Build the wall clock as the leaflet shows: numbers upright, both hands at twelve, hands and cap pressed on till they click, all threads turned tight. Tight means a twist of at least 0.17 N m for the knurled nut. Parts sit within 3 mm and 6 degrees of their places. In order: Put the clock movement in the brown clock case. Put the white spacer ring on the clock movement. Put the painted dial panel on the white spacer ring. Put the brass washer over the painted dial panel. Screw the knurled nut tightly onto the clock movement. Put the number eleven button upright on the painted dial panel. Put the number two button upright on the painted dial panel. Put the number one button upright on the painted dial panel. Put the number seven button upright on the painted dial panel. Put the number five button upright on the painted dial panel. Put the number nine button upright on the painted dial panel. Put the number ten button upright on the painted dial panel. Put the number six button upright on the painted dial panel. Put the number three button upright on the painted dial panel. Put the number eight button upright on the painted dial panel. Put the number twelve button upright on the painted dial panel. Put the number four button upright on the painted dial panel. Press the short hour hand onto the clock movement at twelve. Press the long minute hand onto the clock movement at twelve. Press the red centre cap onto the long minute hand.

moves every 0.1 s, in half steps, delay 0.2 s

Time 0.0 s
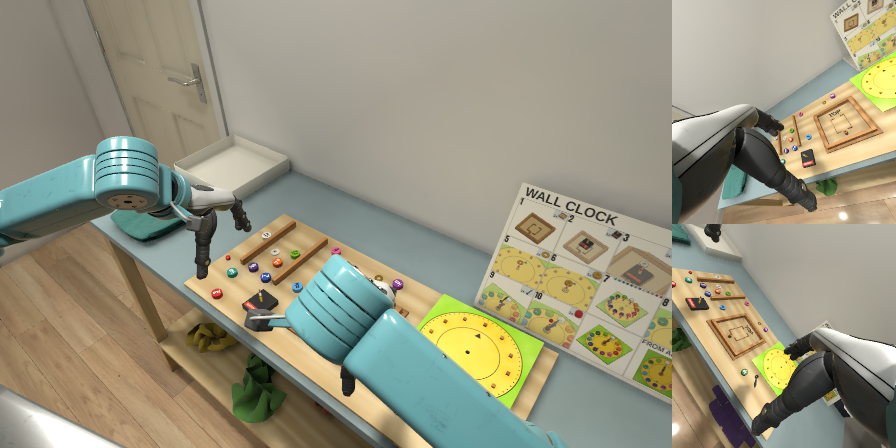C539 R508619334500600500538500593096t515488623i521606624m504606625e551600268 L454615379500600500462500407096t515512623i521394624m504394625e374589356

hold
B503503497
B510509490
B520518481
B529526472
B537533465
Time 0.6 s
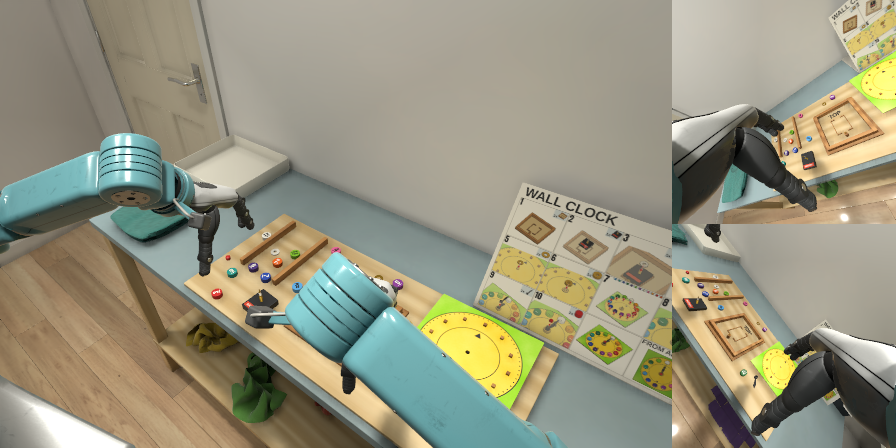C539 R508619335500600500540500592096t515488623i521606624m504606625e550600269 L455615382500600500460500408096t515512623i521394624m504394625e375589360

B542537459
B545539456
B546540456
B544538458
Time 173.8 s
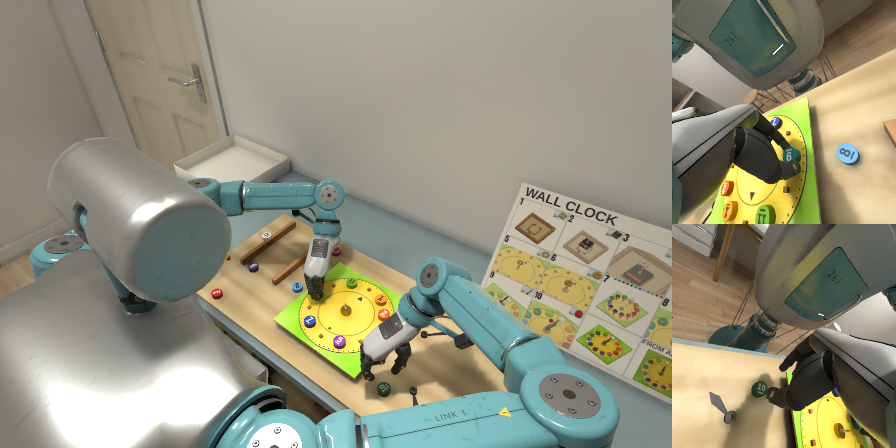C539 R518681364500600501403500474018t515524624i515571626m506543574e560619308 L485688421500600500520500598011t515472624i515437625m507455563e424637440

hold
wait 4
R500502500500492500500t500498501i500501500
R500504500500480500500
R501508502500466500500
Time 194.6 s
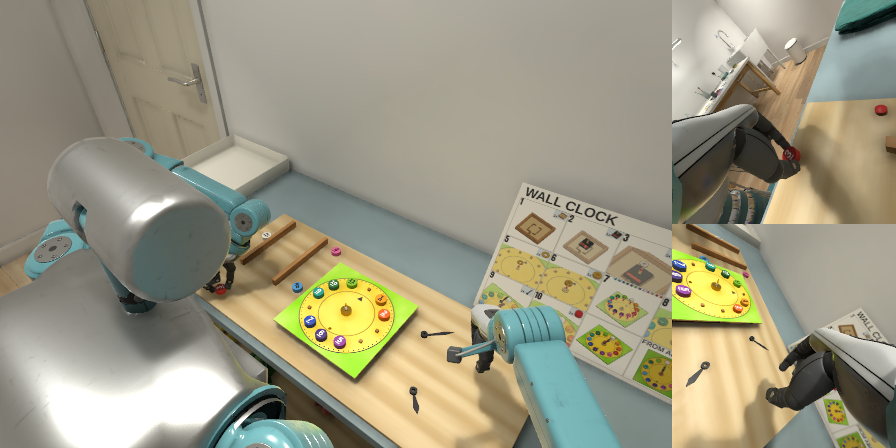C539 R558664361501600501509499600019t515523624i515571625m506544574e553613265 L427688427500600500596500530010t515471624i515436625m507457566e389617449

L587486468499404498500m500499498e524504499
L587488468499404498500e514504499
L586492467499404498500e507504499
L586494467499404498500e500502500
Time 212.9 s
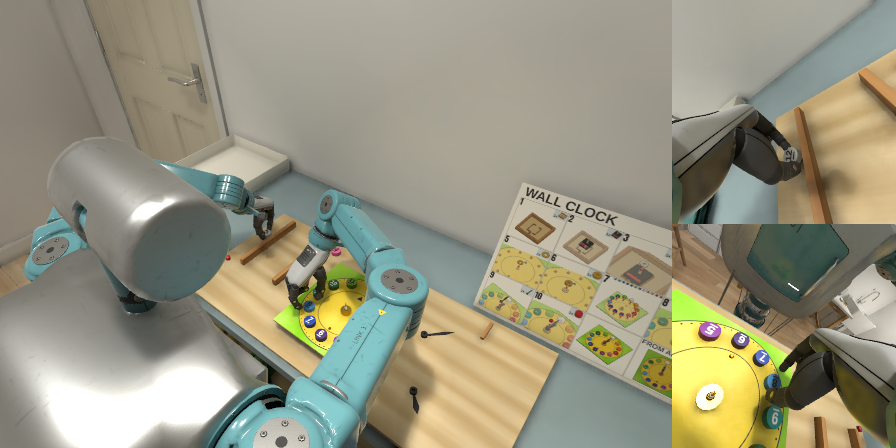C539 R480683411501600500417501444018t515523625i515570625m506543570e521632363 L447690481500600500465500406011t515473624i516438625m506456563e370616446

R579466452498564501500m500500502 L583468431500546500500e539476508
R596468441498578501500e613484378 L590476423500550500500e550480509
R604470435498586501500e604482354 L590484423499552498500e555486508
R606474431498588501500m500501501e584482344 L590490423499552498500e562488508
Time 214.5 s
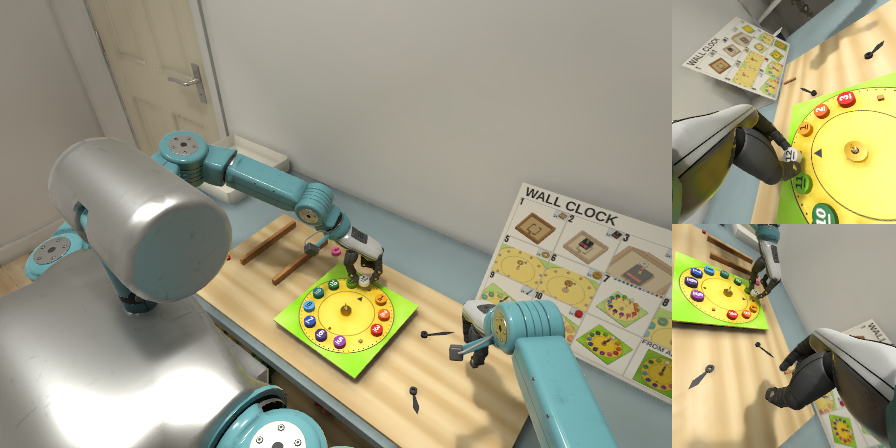C539 R556664364500600500502500600019t515523625i515571625m506544574e555620268 L513683425500600499400500509011t515473624i516438625m506455563e421612443

L500502500
hold
hold
hold
L501500502
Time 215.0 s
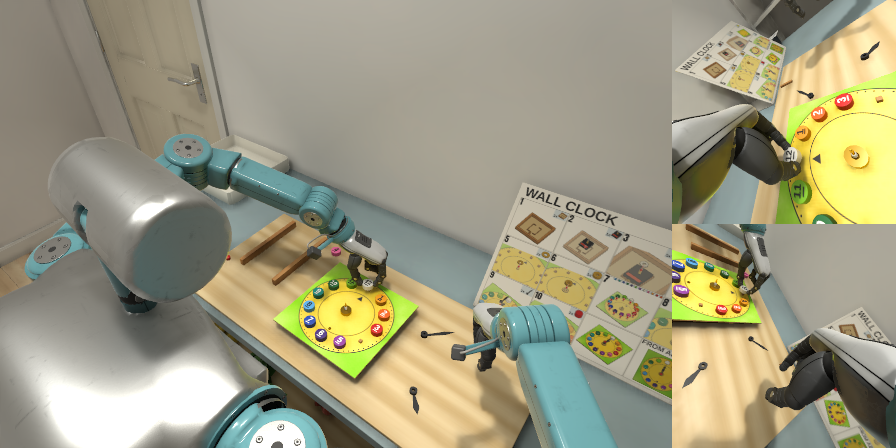C539 R559664362500600501509500600019t515523625i515571625m506544574e554620266 L514684424501600500401501511011t515473624i516438625m506455563e423613442

L504500502
L504504502
L503506500
L500508500
L500510500
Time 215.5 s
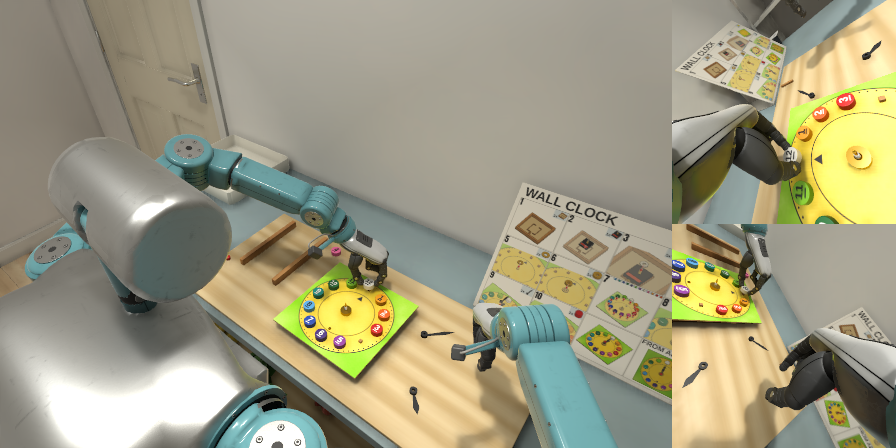C539 R558664363500600500509500600019t515523625i515571625m506544574e554620266 L515684424501600500401501511011t515473624i516438625m506455563e423614442

L500512500t502487496
L500512500
L500512500
L500508500
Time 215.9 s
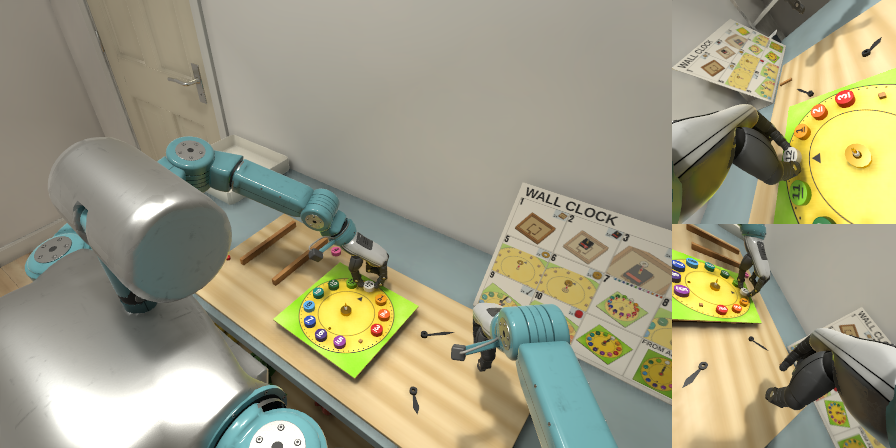C539 R558664363500600500509500600019t515523625i515571625m506544574e554620266 L515686424501600500401501511011t515473624i516438625m506455563e423615442

hold
hold
Lt501492498i501508498
Lt500498500i500502500
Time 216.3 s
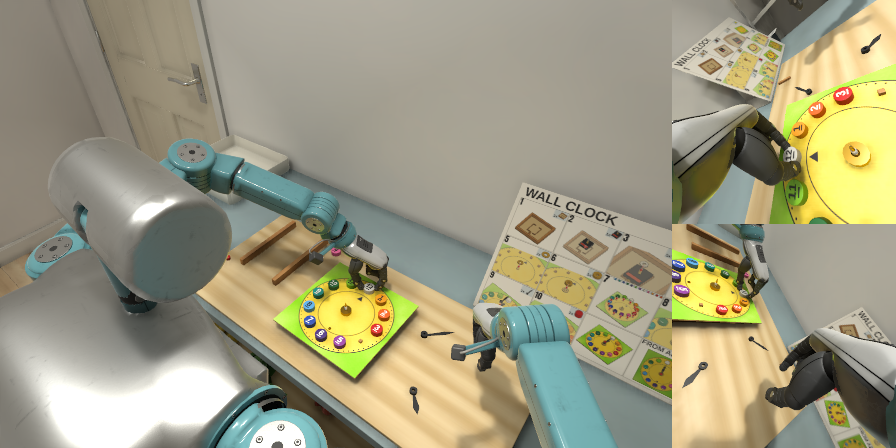C539 R558664363500600500508500600019t515523625i515571625m506544574e554620266 L515687424501600500401501511011t516473624i516438625m506455563e424616442

Lt500501500i500499500
Lt500501500i500499500
Lt500502500i500498500
Lt500502500i500498500
Lt500504500i500496500
Lt500502500
Lt501500500i500498500
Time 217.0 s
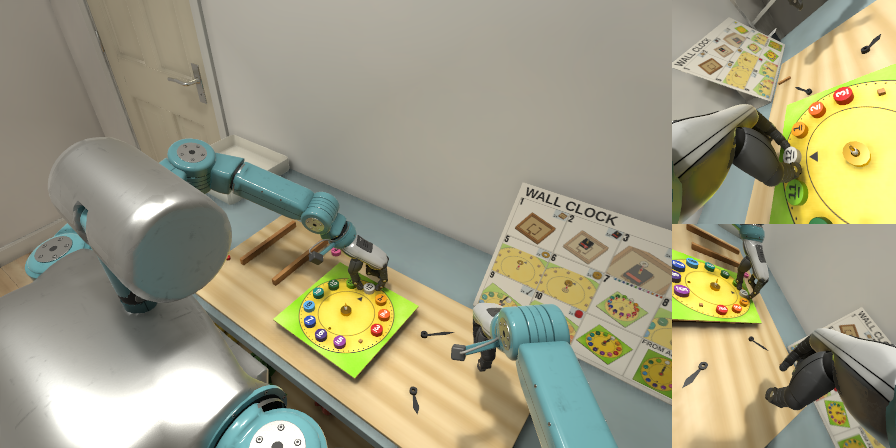C539 R558664363500600500509500600019t515523625i515571625m506544574e554620266 L515687424501600500401501511015t515475624i515435626m506455563e424616442

Lt500498500
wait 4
L500498500
hold
L500494500i500498500m500501503
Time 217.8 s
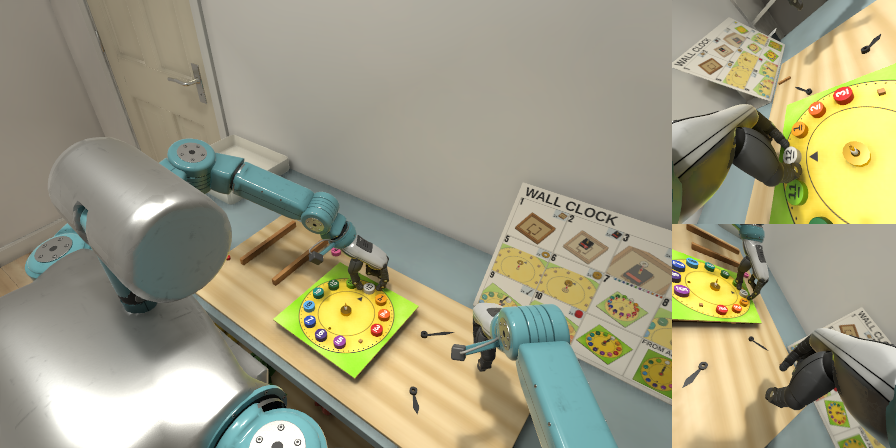C539 R558664363500600500509500600019t515523625i515571625m506544574e554620266 L515687424501600500401501511017t516476624i515432626m506455563e424616442

L500488500t500501500m500501506
L498482504501496502500e499480498
L492478516501486502500m500500506e491474502
L484478532498476501500m500500503e481472505
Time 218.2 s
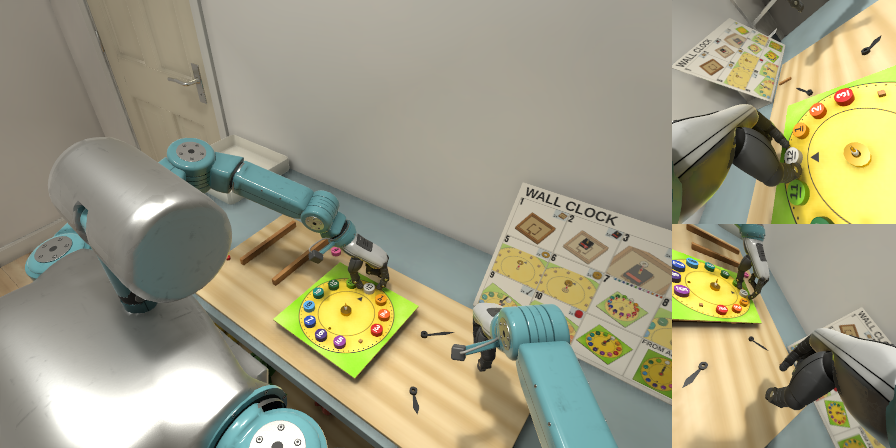C539 R558664363500600500509500600019t515523625i515571625m506544574e554620266 L515686424501600500401501511017t516476624i515431626m506456566e423615442

L475482552498462501500m500500502e469474509
L466486567500448500500m500500502
L458494580500436500500
L455496593500428500500m500500502
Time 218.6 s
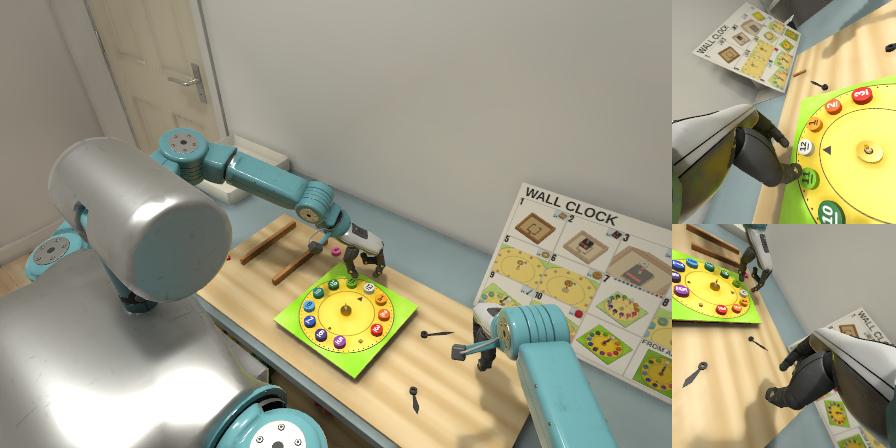C539 R559664363500600501509499600019t515523625i515571625m506544574e554620266 L511682431500600499400500493018t515476624i515430626m506457571e420610443

L451498596500426500500m500500502e469496509
L453500592500430500500m500500502e479498506
L462502578500440500500e490500503
R500500500 L471504560500452500500e496500501
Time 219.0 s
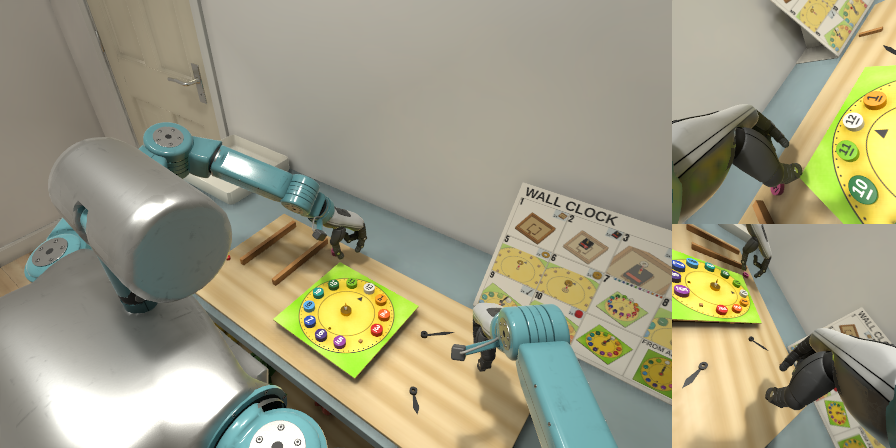C539 R558664363500600501508500600019t515523625i515571625m506544574e554620266 L502681450500600499416500446018t515476624i515430626m506457573e412608445

L481502540501468502500
L488502524501480502500
L495500509
hold
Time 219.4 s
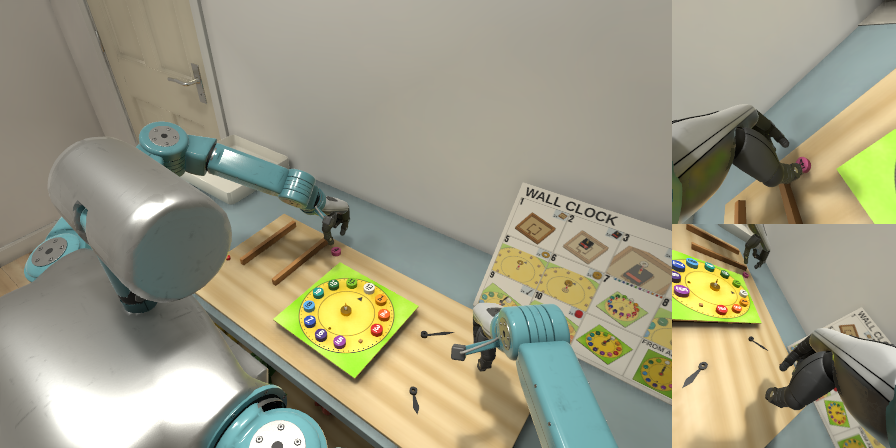C539 R558664363500600501509500600019t515523625i515571625m506544574e554620266 L495681463501600499440499420018t515476624i515430626m506457574e411608446

L500500500
hold
hold
hold
hold
